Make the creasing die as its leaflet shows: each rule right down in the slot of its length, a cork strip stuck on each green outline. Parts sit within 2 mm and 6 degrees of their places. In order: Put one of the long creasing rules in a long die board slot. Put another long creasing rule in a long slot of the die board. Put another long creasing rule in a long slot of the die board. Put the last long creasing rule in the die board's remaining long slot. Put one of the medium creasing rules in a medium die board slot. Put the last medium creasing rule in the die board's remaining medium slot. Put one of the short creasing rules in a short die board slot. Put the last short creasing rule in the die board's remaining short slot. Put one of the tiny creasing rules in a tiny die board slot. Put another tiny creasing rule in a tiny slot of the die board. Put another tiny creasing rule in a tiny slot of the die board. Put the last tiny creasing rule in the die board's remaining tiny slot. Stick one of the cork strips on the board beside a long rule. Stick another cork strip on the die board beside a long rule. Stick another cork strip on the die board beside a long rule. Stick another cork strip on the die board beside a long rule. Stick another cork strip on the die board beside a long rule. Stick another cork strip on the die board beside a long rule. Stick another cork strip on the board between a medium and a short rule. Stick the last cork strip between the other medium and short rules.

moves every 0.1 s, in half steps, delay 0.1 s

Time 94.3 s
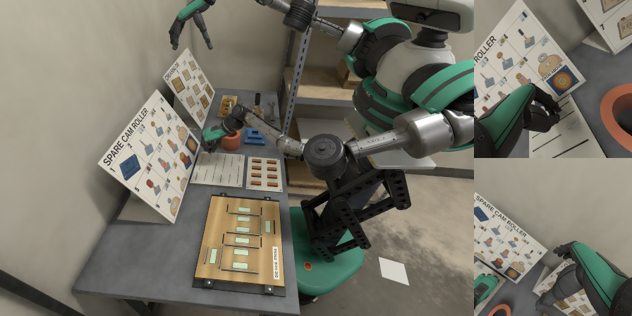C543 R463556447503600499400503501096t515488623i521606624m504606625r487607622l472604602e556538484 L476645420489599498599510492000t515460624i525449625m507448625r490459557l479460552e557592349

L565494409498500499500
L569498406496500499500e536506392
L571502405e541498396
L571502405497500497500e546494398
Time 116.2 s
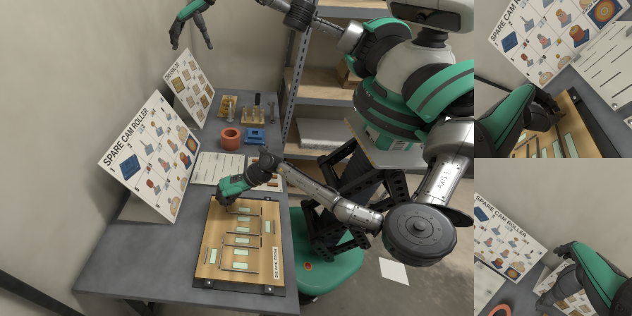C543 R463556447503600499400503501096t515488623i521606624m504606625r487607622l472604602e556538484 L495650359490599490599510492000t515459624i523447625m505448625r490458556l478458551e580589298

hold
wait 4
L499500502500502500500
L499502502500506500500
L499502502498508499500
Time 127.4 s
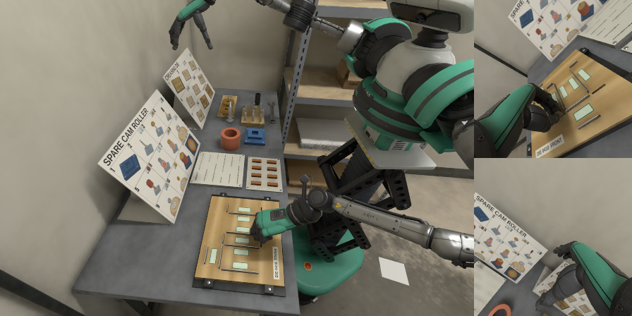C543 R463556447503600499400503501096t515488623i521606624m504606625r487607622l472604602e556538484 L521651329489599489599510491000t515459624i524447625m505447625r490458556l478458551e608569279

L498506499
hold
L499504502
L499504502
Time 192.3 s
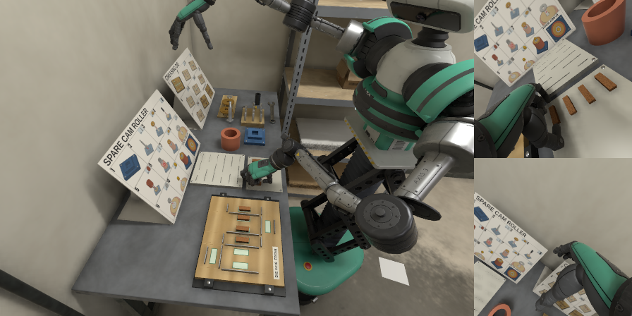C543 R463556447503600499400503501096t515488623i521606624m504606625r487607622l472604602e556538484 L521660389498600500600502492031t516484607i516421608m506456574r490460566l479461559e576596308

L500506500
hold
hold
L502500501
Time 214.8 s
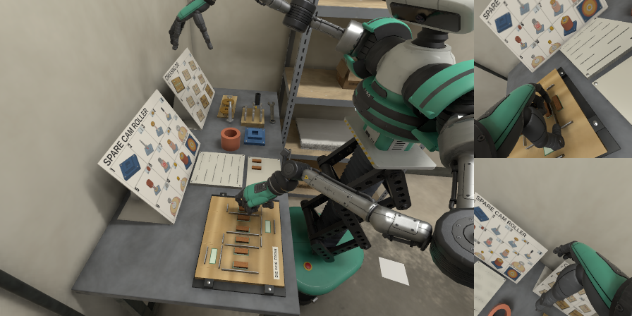C543 R463556447503600500400503501096t515488623i521606624m504606625r487607622l472604602e556539484 L517651357504600499600496492030t516484607i516422608m506456574r490459566l479461560e590578287

L513500615500500504500e441540557
L513500615e443540564
L513500615500500504500e444538573
L514500613500500504500e448538579
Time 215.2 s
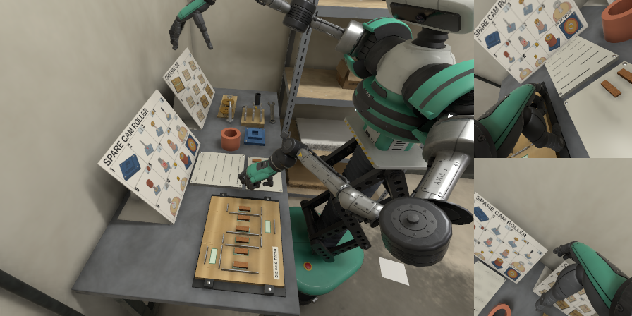C543 R463556447503600500400503501096t515488623i521606624m504606625r487607622l472604602e556538484 L519651380502600499600498492030t516484607i516422608m506456574r490459566l479461560e578586299

L513500610500500504500e453536583
L513502606e461534584
L511512592501500503500e470530576
L509522572
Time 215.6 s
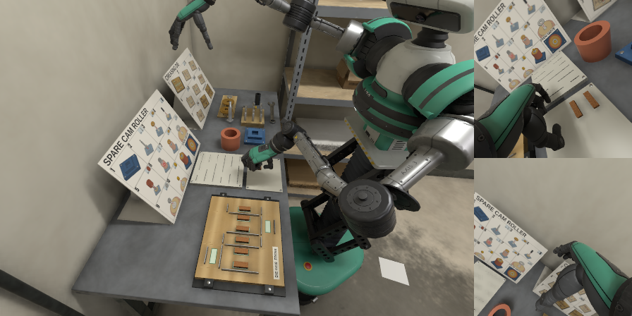C543 R463556447503600499400503501096t515488623i521606624m504606625r487607622l472604602e556538484 L522651402500600500600500492030t516484607i516422608m506456574r490459566l479461560e568594315

L507532543
L505532521
L503528508
L501518503
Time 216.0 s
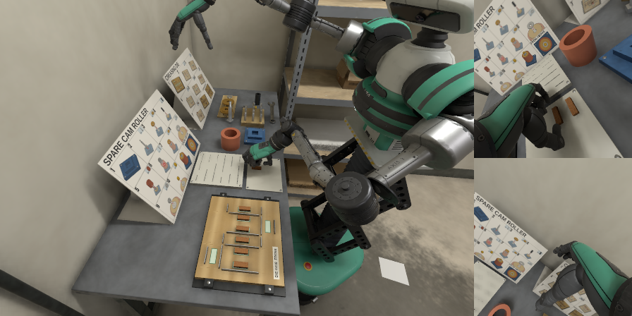C543 R463556447503600499400503501096t515488623i521606624m504606625r487607622l472604602e556538484 L523658410499600500600501493030t516484607i516422608m506456574r490459566l479461560e566598325

L500510500
hold
hold
hold
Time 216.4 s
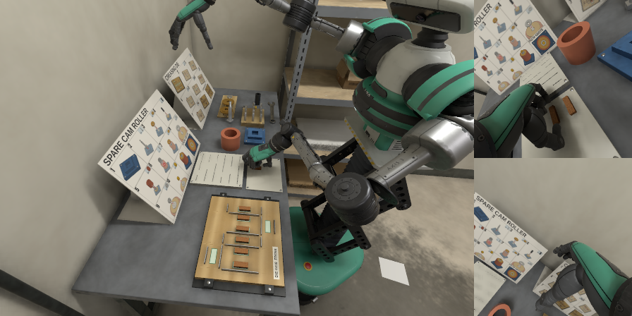C543 R463556447503600499400503501096t515488623i521606624m504606625r487607622l472604602e556538484 L523660411499600500600501493030t516484607i516422608m506456574r490459566l479461560e567599325

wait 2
L500502500
L500506500499502502500
L500508500
L500508500
L500506500
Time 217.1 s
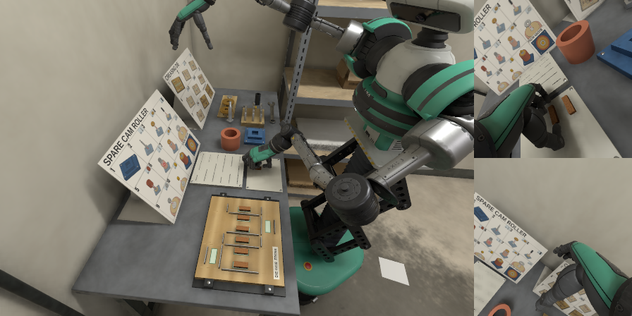C543 R463556447503600499400503501096t515488623i521606624m504606625r487607622l472604602e556538484 L523661411498600500600502492030t516484607i516422608m506456574r490459566l479461560e567600325

hold
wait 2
Lt500495500i500505500
hold
Li500505500
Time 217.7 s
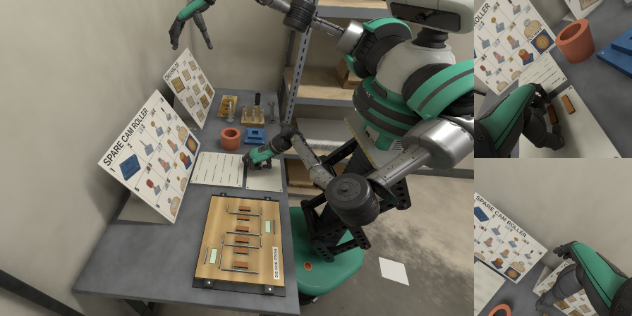C543 R463556447503600499400503501096t515488623i521606624m504606625r487607622l472604602e556538484 L523661411498600500600502492029t516483607i516423608m506456574r490459566l479461560e567600326

Lt501497500i501505500
Li501505500
Lt500499499i500500499
Lt499500499i500502499
Lt500498499i501504498m500500497r500500498l500500498
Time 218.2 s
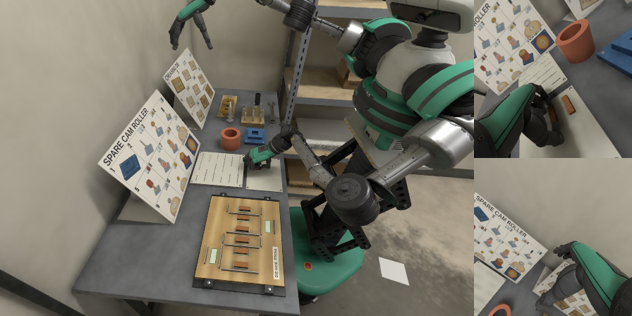C543 R463556447503600499400503501096t515488623i521606624m504606625r487607622l472604602e556538484 L522661411498600500600502492022t517479607i517428608m506456574r490459566l479461560e567600326

Lr500500497
Lt501497499i501505499m500500497l500500497
Lt500496499i500506499m500500497r500500497
Lm500500497r500500497l500500498
Lt500495499i501507498m500500497r500500497l501499498
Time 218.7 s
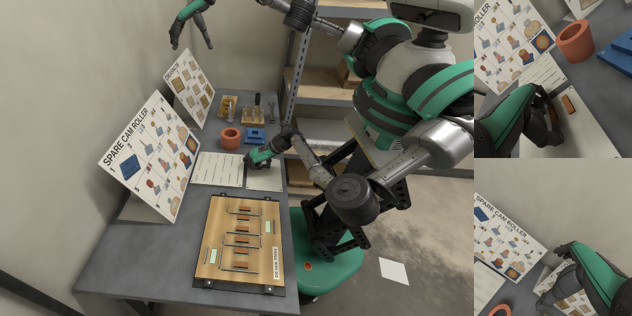C543 R463556447503600499400503501096t515488623i521606624m504606625r487607622l472604602e556538484 L523661411498600500600502492022t517479607i517429608m506456571r490460563l479461557e567600326

Lt500494498m500500497r500500497l501499498
hold
Li501508497m500500497r500499498l500500498
hold
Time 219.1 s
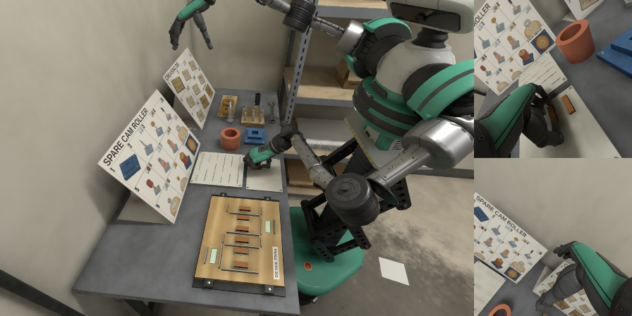C543 R463556447503600499400503501096t515488623i521606624m504606625r487607622l472604602e556538484 L523661411498600500600502492021t517479607i517429608m506456566r490460559l479460554e567600326

hold
L501492498m500499498r499499498l500499499
L500480496
L494458487500496500500
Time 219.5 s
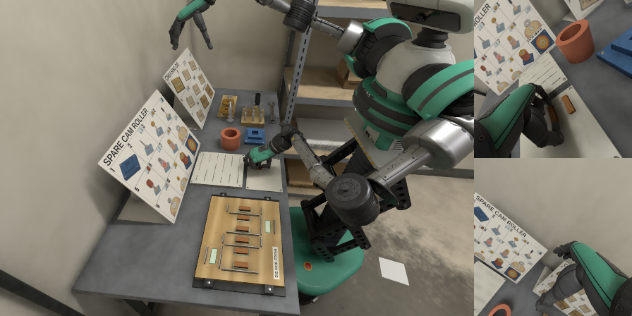C543 R463556447503600499400503501096t515488623i521606624m504606625r487607622l472604602e556539484 L523661410498600500600502492022t517479607i517429608m506456563r490458557l479459552e567600325

L487446473500492500500e492474477
L480452452500482500500e497472469
L473468432500474500500
L470484424500466500500
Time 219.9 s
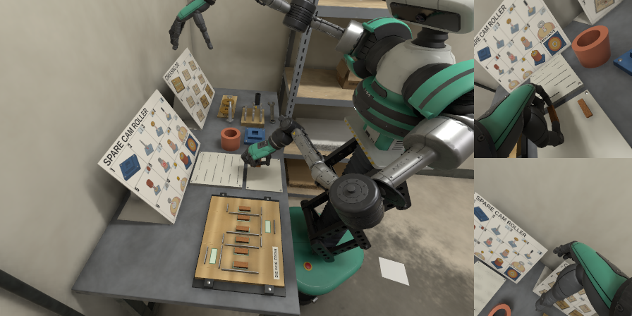C543 R463556447503600499400503501096t515488623i521606624m504606625r487607622l472604602e556538484 L520652403498600500600502500022t517479607i517429608m506455563r490458556l478459552e566596321

L470494424500462500500
L471498426500460500500
L471500426498460499500
L470500428498460499500e507492483
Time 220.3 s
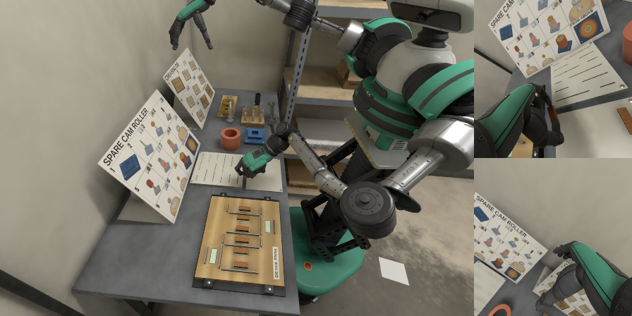C543 R463556447503600499400503501096t515488623i521606624m504606625r487607622l472604602e556538484 L514650388498600500597502526022t517479607i517429608m506455563r490458556l478459552e569595315

L470500428500460500500e505490482
L470498428500462500500
L471498426500462500500
L471498426500460500500
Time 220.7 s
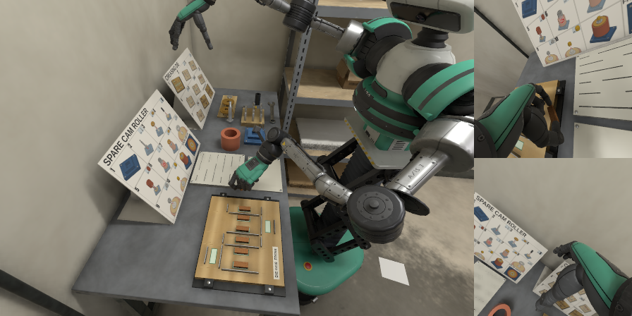C543 R463556447503600499400503501096t515488623i521606624m504606625r487607622l472604602e556538484 L508650374499600500586501551022t517479607i517429608m506455563r490458556l478459552e571593312

L473500427500460500500
L473500427498460499500
L471500426497460501500
L470498428499460502500e497492497
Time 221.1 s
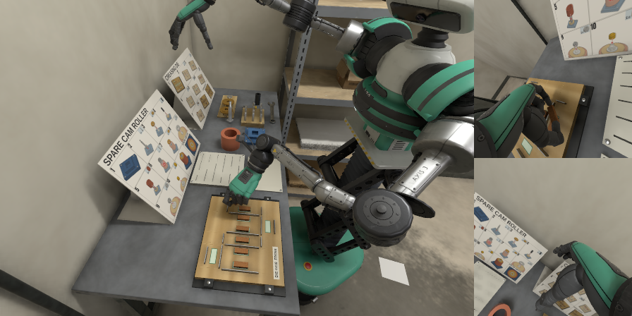C543 R463556447503600499400503501096t515488623i521606624m504606625r487607622l472604602e556538484 L502650359499600500569501573022t517479607i517429608m506455563r490458556l478459552e572593310

L471498426500462500500
L471496426500462500500
L471500426500460500500
L470500428499460502500
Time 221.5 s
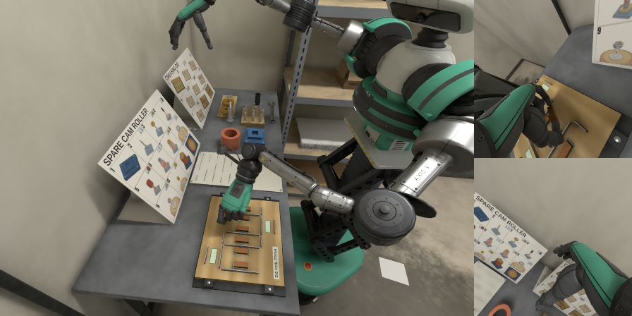C543 R463556447503600499400503501096t515488623i521606624m504606625r487607622l472604602e556538484 L497650346499600500550501587022t517479607i517429608m506455563r490458556l478459552e572592309

L470498428497462501500
L470498424497462501500
L470498422500464500500e486488509
L472502429500472500500e486486508
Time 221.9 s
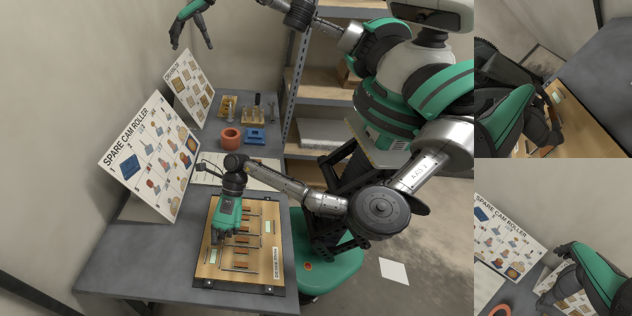C543 R463556447503600499400503501096t515488623i521606624m504606625r487607622l472604602e556538484 L490650329499600499521501598022t517479607i517429608m506455563r490458556l478459552e570591311

L475508439499482502500
L484518459
L493522478
L498522495500500500500
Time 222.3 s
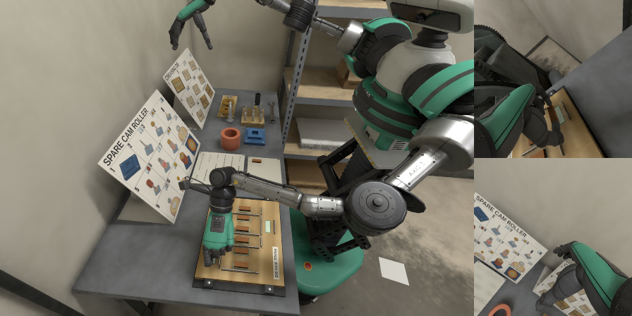C543 R463556447503600499400503501096t515488623i521606624m504606625r487607622l472604602e556538484 L486652318499600499510501600022t517479607i517429608m506455563r490458556l478459552e568590312

L500518500
hold
hold
hold
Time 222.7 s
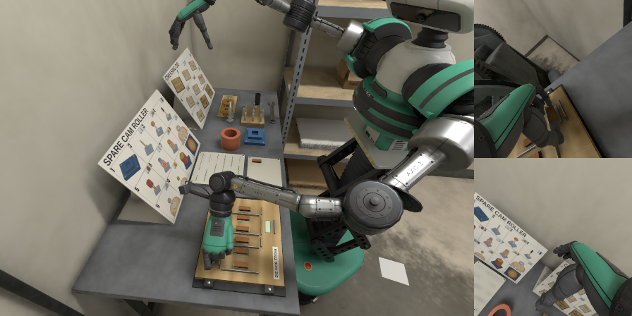C543 R463556447503600499400503501096t515488623i521606624m504606625r487607622l472604602e556538484 L486655318499600499510501600022t517479607i517429608m506455563r490458556l478459552e568591314

L501500498
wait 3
L500502500500500506500
L501504498501500513500
L501506496502500518500
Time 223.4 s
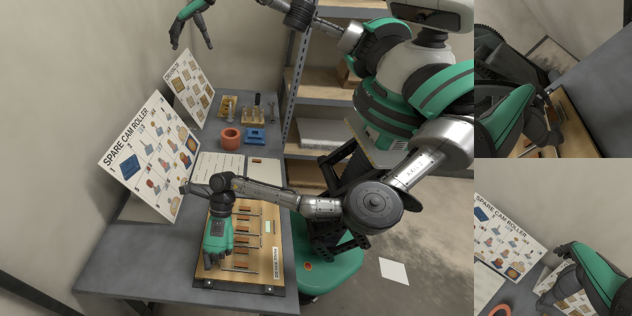C543 R463556447503600499400503501096t515488623i521606624m504606625r487607622l472604602e556538484 L486656318498600499510501600022t517479607i517429608m506455563r490458556l478459552e568591313

L500506496502500516500
L499506497503500510500
L500506500
L500504500
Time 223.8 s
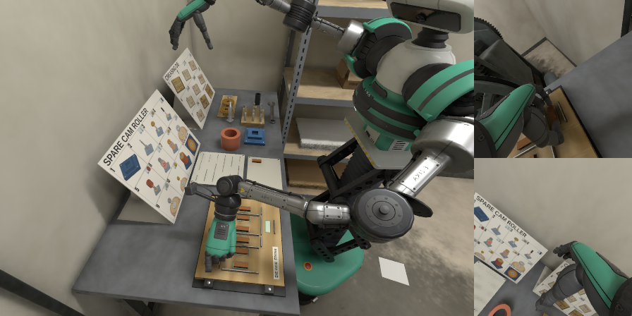C543 R463556447503600499400503501096t515488623i521606624m504606625r487607622l472604602e556538484 L485657317488599501510501600022t517479607i517429608m506455563r490458556l478459552e571592310

L500504500
hold
hold
hold
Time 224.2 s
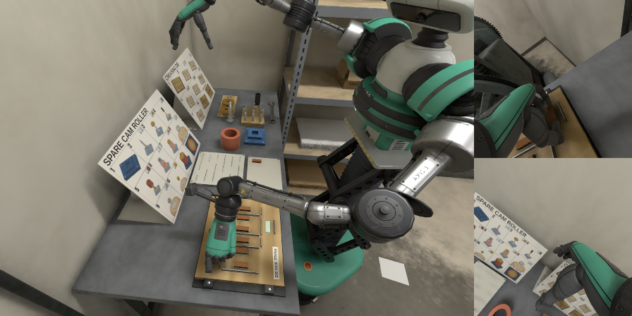C543 R463556447503600499400503501096t515488623i521606624m504606625r487607622l472604602e556538484 L485657317487599501510500600022t517479607i517429608m506455563r490458556l478459552e571593310

Lt500497499i501504499
Lt500499500i500501500
L500502500t500501500i500499500
L500500500499500497500t500502500i500498500
L500496500499498487500t499503500i499497500
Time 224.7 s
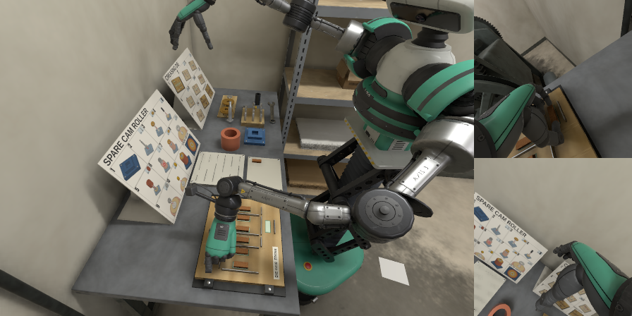C543 R463556447503600499400503501096t515488623i521606624m504606625r487607622l472604602e556538484 L485657317488599501510500600023t517479607i517428608m506455563r490458556l478459552e571593310

L497490501499496476500t499504500i499497500
L498484506502496479500t499504501i499495500m500501504r500501503l500501502
L500482511506498490500t500503500m500502507l500501503
L505486521510500497500t500501500m500502507r500503504l500501503
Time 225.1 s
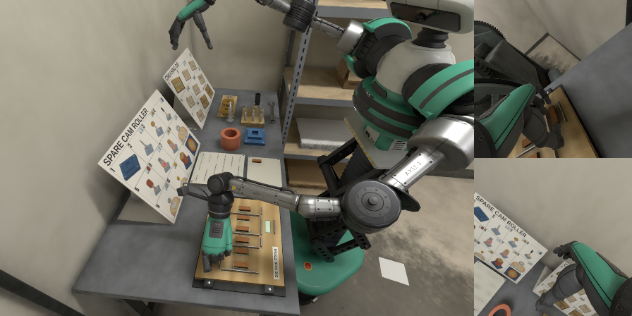C543 R463556447503600499400503501096t515488623i521606624m504606625r487607622l472604602e556538484 L485656318500600501508499600029t516484607i516423608m506456565r490459558l478459553e567591315

L505490530511500498500i500499500m500500506r500501506l501502503
L504500529511500500500m500499504l501502503
L502506522509500499500m500499503l501501503
L500512511r500500502
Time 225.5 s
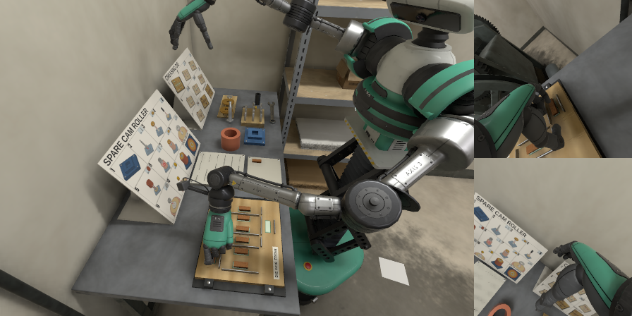C543 R463556447503600499400503501096t515488623i521606624m504606625r487607622l472604602e556538484 L486654323501600509508491599030t516485607i516422608m506457573r490460564l479462557e567591315

L500514504m500500501r500500502
Ll500499501
hold
hold
